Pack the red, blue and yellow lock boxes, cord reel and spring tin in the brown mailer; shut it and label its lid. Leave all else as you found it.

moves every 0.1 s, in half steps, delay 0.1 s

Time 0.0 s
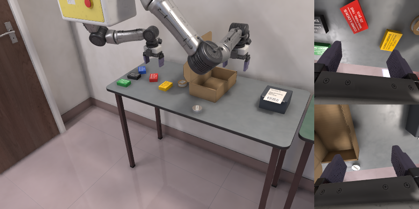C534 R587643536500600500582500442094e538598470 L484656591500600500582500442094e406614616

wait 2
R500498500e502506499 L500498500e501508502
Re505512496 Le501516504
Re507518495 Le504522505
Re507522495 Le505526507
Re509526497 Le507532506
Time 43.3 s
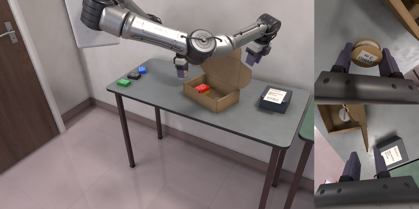C534 R599627513485597521582500558030e532586468 L527666573500600500452500412055e488612643

L560456422500536502500
L565474415500532500500
L567488413500528498500
L567496413500524498500
L565502413500522500500
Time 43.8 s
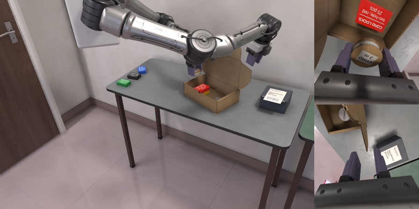C534 R599627513485597521582500558030e532586468 L543657552500600500428500431055e505608621

L563512415500520500500
L549538434500516498500
L531566460500510498500
L511586485
L502590498
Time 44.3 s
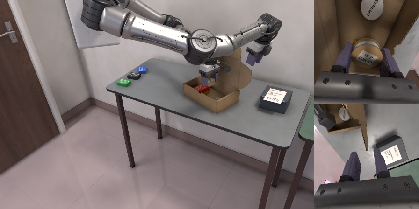C534 R599627513485597521582500558030e532586468 L556667535500600500418500442055e510609600

L498578502
L500558502
L500542502
L500530502500500500513
L500516502
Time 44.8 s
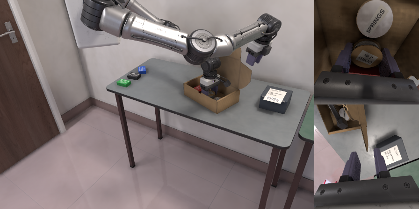C534 R599627513485597521582500558030e532586468 L556683535500600500419500442055e506613595

hold
L500500500
Le504494502
hold
hold
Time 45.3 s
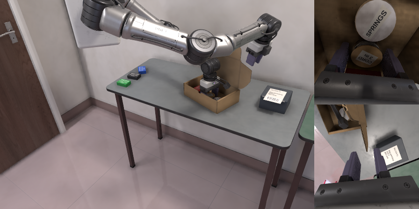C534 R599627513485597521582500558030e532586468 L556685535500600500418500442068e507612595

hold
hold
L500472500
L500442500
L502418500
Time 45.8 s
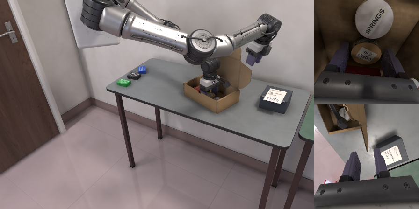C534 R599627513485597521582500558030e532586468 L556679535500600500419500442068e508611598

L498410504500500500526
L477420518500496500500
L453440536500494500500
L431472557500490502500
L419496566500488502500e461514589
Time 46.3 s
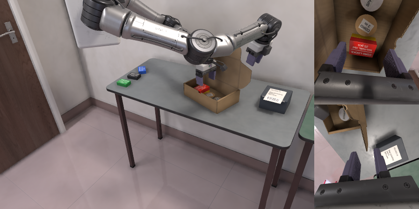C534 R599627513485597521582500558030e532586468 L547661542500600500421500439086e507609613

L414506570500488502500
L414506570500488500500
L412508569500486500500
L410508569500488502500
L414506570500488502500
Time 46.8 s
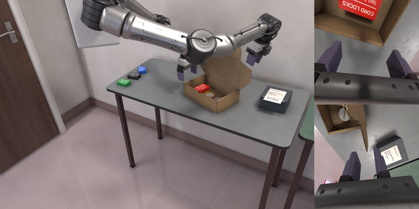C534 R599627513485597521582500558030e532586468 L525662560500600500429500430094e493612636

L414504570502488502500
L414504570502488500500
L414504570500488500500
L414506570500486502500
L417504568500486502500
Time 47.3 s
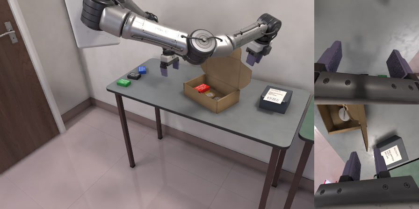C534 R599627513485597521582500558030e532586468 L502663579500600500437500422094e474610655

L416504570500486500500
L416504570500486500500e427454567
L416506572500486500500
L418506572500484500500
L418506572500484502500
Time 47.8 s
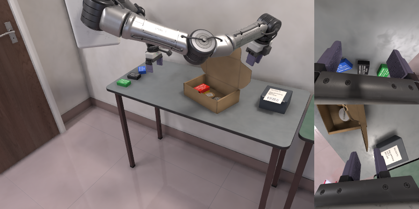C534 R599627513485597521582500558030e532586468 L480664598501600500449500414094e453597672

L420506572500482502500
L422506574500478500500
L426506579500476500500
L431510583500468500500
L443512584500460500500
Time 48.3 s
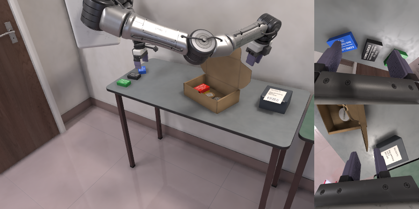C534 R599627513485597521582500558030e532586468 L460666618500600500468500405094e437576683

L476516574500450500500
L509516559500446500500
L523514540500452500500
L518510525500466500500
L507506515
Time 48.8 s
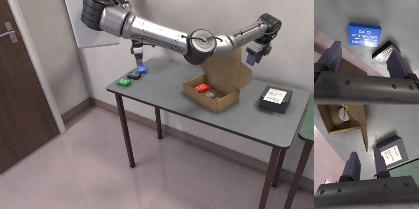C534 R599627513485597521582500558030e532586468 L459670632500600500510500400094e434567685

L502502504500496500500
L502500500
hold
L500504500500500500489
L500522500
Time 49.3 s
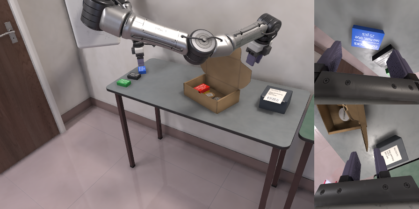C534 R599627513485597521582500558030e532586468 L460671633500600500512500401094e434567685

L500542498
L500550498
L500550498
L500544500
L500538500
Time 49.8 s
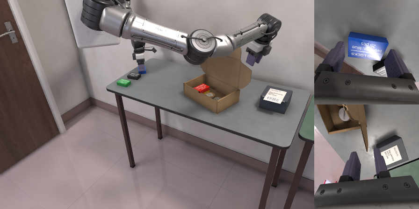C534 R599627513485597521582500558030e532586468 L460682632500600499512499401083e435577683

L500522500
hold
hold
L500500502502500500495
L500500500
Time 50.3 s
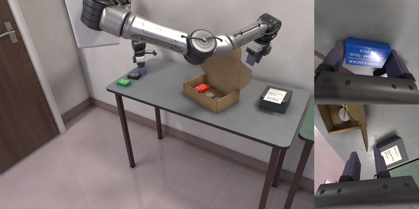C534 R599627513485597521582500558030e532586468 L460685633500600500512500401083e435579682

hold
hold
L500500500500500500495
hold
L500500500498500500495
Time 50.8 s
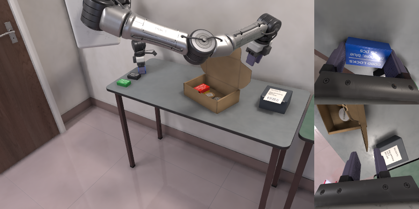C534 R599627513485597521582500558030e532586468 L460685633500600500512500401075e435579682

hold
L500498500500500500495
L500484500
L500468500
L500452502
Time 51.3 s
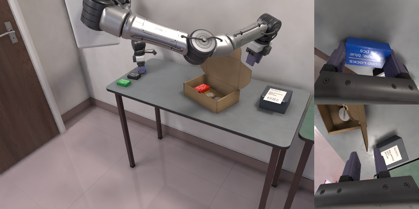C534 R599627513485597521582500558030e532586468 L460682632500600500512500401074e435576683

L500444500500500500505
L500452500
L500466500
L500484500
hold
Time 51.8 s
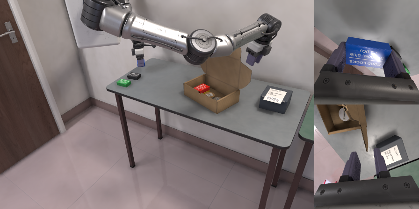C534 R599627513485597521582500558030e532586468 L460671633500600500512500401074e434568685

hold
L520494479500508500500
L543486457500514500500
L563482437500518500500e533552487
L574480425500522500500
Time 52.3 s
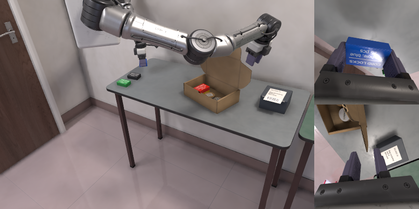C534 R599627513485597521582500558030e532586468 L467669625500600500503500400074e437574684

L578476422500524500500
L576476422500524500500
L576478422500526500500
L578478420500526500500
L578480422500524500500
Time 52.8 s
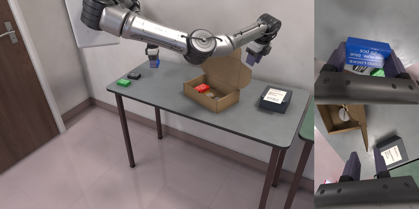C534 R599627513485597521582500558030e532586468 L488663604500600500480500402074e453593674

L578482422500524500500
L578482422500524500500e589544441
L578484422500524500500
L578488422500524500500
L576490420500524500500
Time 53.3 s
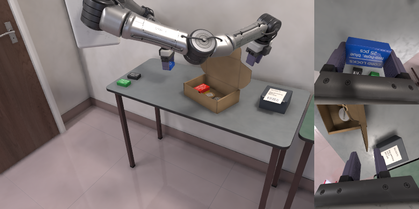C534 R599627513485597521582500558030e532586468 L509659583499600500459500409074e476605658

L578492420500526498500
L578492420498526498500
L578494420498524500500
L578496420500524500500
L578500422500524498500
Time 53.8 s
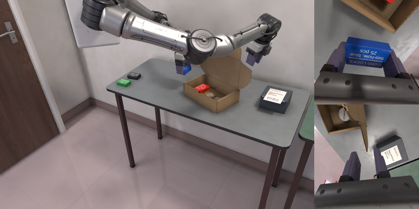C534 R599627513485597521582500558030e532586468 L529657562499600500439500421074e496609636

L580500420500526498500
L578500420500526500500
L578502422500524500500e555478410
L574514427498522498500
L565532435498520498500
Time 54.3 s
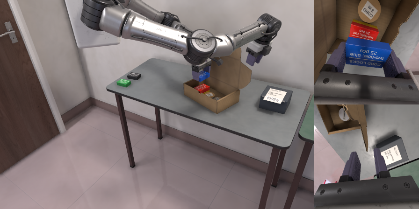C534 R599627513485597521582500558030e532586468 L550658541500600500423500437074e511605612

L539560459500514500500
L517578481
L502576498500502498500
L498560502
L500544502
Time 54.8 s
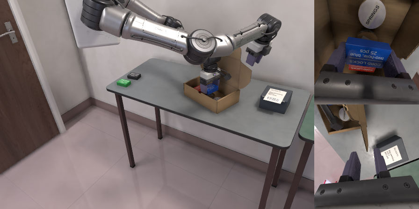C534 R599627513485597521582500558030e532586468 L556675535500600500418500442074e510609599

L500532502500500500513
L500516502
hold
hold
hold
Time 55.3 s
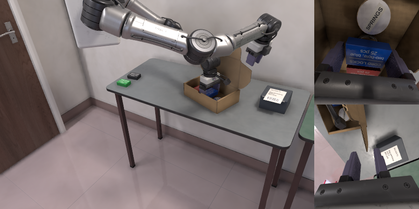C534 R599627513485597521582500558030e532586468 L556679535500600500418500442087e509610598

hold
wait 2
L500474500
L500448500
L500424504
L493414508500500500460e519470538
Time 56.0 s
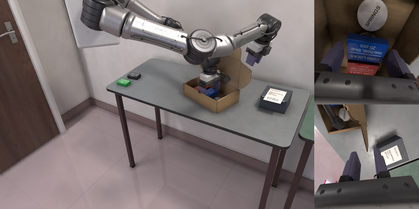C534 R599627513485597521582500558030e532586468 L556672535500600500418500442087e511607602

L480414523498500500460
L465420539494500498460
L452428552494498498460
L447432558494500498460
L449434558494500496465
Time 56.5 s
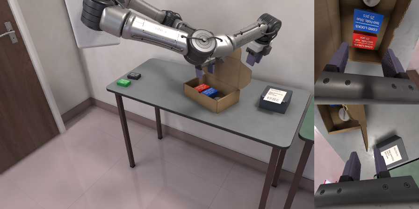C534 R599627513485597521582500558030e532586468 L548650544502600497419500442060e510602621

L451434562492500495500
L457436567492500495500
L466438574492500495500
L488446579490500493500
L509456585488500493500
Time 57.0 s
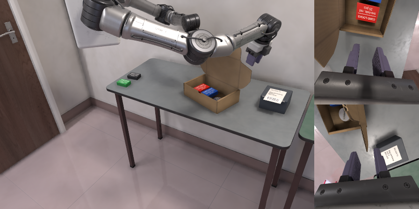C534 R599627513485597521582500558030e532586468 L537633561508599489418500442030e501596644

L536472585488500493500
L552484578488500493500
L552492560490500493500
L537496541492500495500e486480525
L518500521e493486513
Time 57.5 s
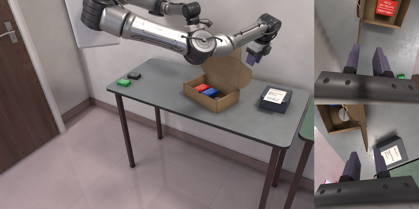C534 R599627513485597521582500558030e532586468 L547627581514597480418500442030e493590657

L507500509
hold
hold
R494522504500500500492 L500522494500500500492
R489542507 L505542488
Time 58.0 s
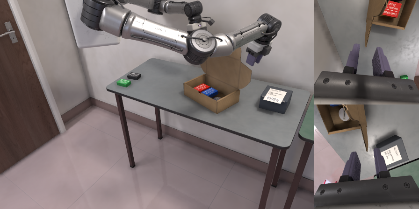C534 R599627513485597521582500558030e532587468 L549627583515597479418500442030e493590657

R487552509 L505552486
R491548509 L507548488
R493544510 L509546491
R493540510500500500492 L507538492500500500492
R496524504 L502522494500500500491
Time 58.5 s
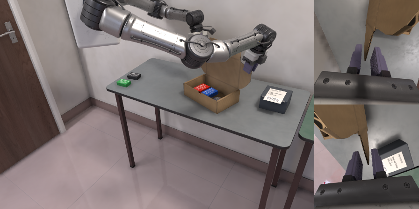C534 R596640515485597521582500558018e530592470 L551640580515597479418499442018e493595653

L500508498
R502500500
R500500500500500500493 L500500500500500500495
hold
R500500500500500500497 L500500500500500500497
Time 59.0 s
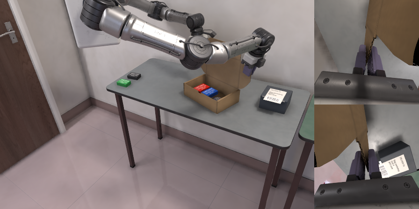C534 R596642516485597521582500558006e529592471 L551642579515597479418500442005e493596653

hold
R500500500500500500497
hold
hold
R496500498500512500500 L496498498500486500500
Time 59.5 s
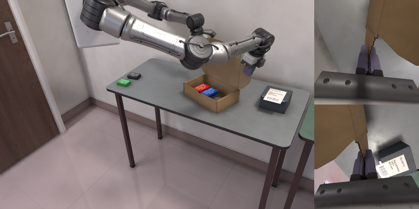C534 R596642516485597521582500558002e529592471 L551642579515597479418500442003e493596653

R490500495500526500500 L492498493500472500500
R485500493500538500500 L489500489500462500500
R483500493500546500500 L489500485500456500500
R482500495500548500500 L489500483500452500500
R482500497500548500500 L491500483500452500500
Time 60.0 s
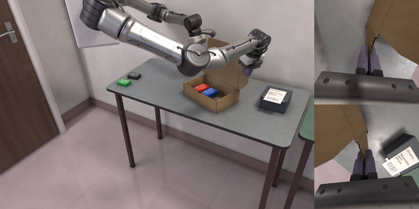C534 R593642514492597525595500531002e524599462 L548642577521597484439500421002e492600651

R482500499500550500500 L491500481500450500500
R482500501500550502500 L493500481500450500500
R482500501500548502500 L495500482500452500500
R482500503500548500500 L497500482500452500500
R482500505500548500500 L500500480500452500500
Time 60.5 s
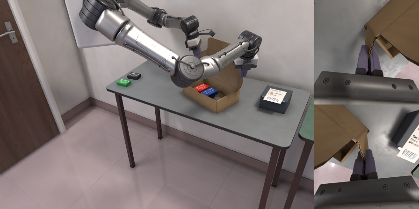C534 R588642514504597526599500487002e518607457 L546642573525597495480500402003e492606644

R482502505500548500500 L500500480500452500500e511520465
R481502507502548500500 L500502478500452498500e511520463
R479502506502548498500 L500502478502452496500e509522459
R477504506504546496500 L498502476503452492500e508524454
R478506504506546494500 L498504476505452490500
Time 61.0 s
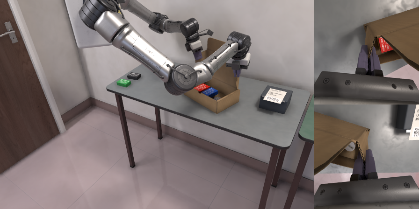C534 R583642515516596523584499445002e511614455 L546642567527596507524501403003e494612633

R476508504511546491500 L498506476505454486500
R476510502515542487500 L496510476507458483500
R472518496521534482500 L488516473512466475500
R469524490526526474500 L480522472517476467500
R467530485529514468500 L474528474521486462500
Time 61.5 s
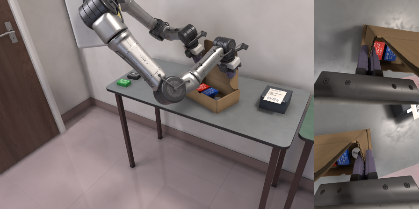C534 R577645515537589526558500418002e496625451 L544645561537589526558500419003e494619621

R469534484529506464500 L472532478525494462500e494516471
R473538482529502462500 L473536480527498462500e496512472
R477540484527500462500 L477538484527500462500e494514469
R479542486527500462500 L479540486527500462500e492516467
R481542486527500464500 L481540486527500464500
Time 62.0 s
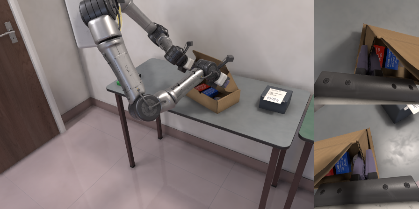C534 R570654511565561545554503416002e472633442 L538654556563561547561497421003e492623613

R485536489522500470500 L487534491522500470500
R490528493516500477500 L490526493516500477500e482518475
R496514498507500488500 L496514498509500487500
R498506500502500496500
hold
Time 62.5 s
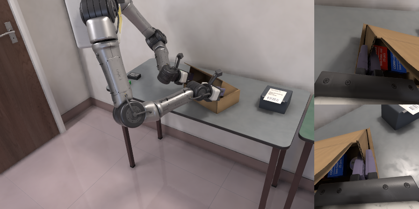C534 R567661509576539552555504417002e463635441 L535661554574539554560496420003e489626608

hold
hold
hold
R500500500500500500518
hold
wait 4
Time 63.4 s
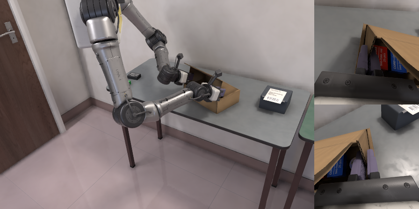C534 R567661509576539552555504417016e463635441 L535661554574539554560496420002e489626608

hold
hold
R490494493
R473486480
R454476468500500502540
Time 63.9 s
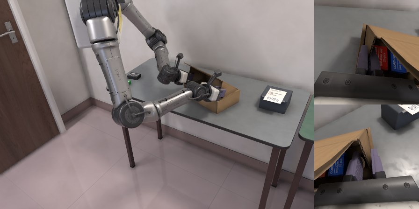C534 R564659507576539552555504417020e461635439 L535661554574540554560496420002e489626608

R441470463500500502540
R436462475496498506540
R432456495489498515540
R433450509484498521540
R431448517482498523540
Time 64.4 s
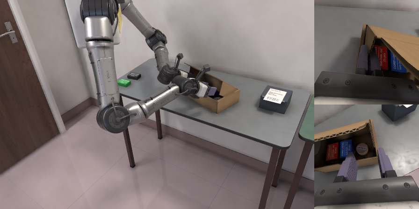C534 R547649503571550550556503417052e449632431 L535661554574539554560496420002e489626608

R432448521480498523540
R438448527480498525533
R453452540482498525500
R472458554482498523500
R487464563482496523500
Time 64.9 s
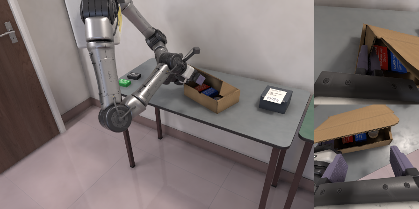C534 R533636511558571540556501417094e455635438 L535661554574539554560496420002e489626608

R495468568482496523500
R501476562485498519500
R506488553489498515500
R509504539493498510500
R512518523
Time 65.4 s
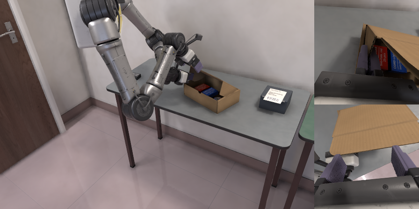C534 R533632526545583532558500419094e472638456 L535661554574539554560496420002e489626608

R509528509500500502500
R498530498
R490534493
R490536493
R492530495
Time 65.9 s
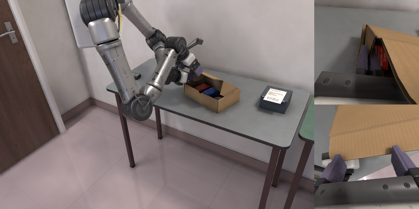C534 R533639526544584532558500419094e468638454 L535661554574538555561497421003e489626608

hold
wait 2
L498496496496500502518
hold
hold
R500508500
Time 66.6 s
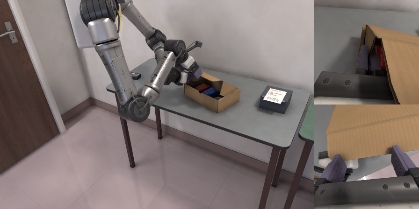C534 R532640526545584532558500419094e467638453 L535661554574538555561496421009e489626608

hold
hold
L489490491e478514496
L472482478e447536484
L452476476496504504500e433540489
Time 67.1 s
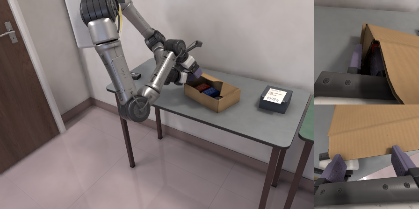C534 R533640526545583533558501419093e467638453 L533660552574538555561496421020e484630606

L439476489494508506500e437532511
L434480519487516509509e426524548
L436492555483524513500e403520591
L456498579477532516524e410496625
L490498583472542522500
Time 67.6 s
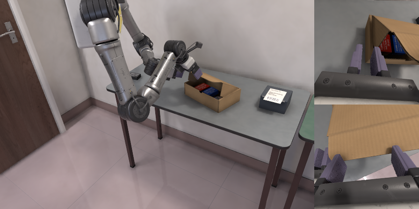C534 R532641525544584532558501419093e467638453 L518656559578552536547490412027e464635623

L532492575470546524531
L565486561468546524500
L581486548468546524528
L585486543468546524500e543400596
L590488529470544526524e555404570
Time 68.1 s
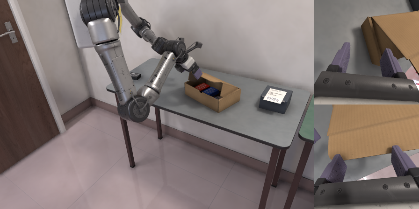C534 R532641526544584532558501419094e466639453 L533653575569571486511470405072e467613655

L594492505470544526500e567418537
L594496477470542522513e582436504
L590500453472536520500
L583504436477532518500
L580506430479530516500
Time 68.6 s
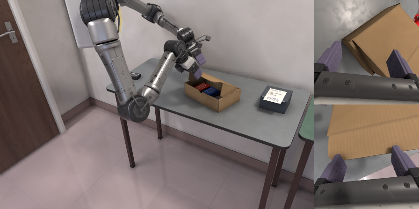C534 R532641526544584532558501419094e466638453 L557652568542573447487447416094e489598655

L567514437483524513500e567500433
L546530453487518509500e535526439
L518548469491512507500
L499550484
L489536491
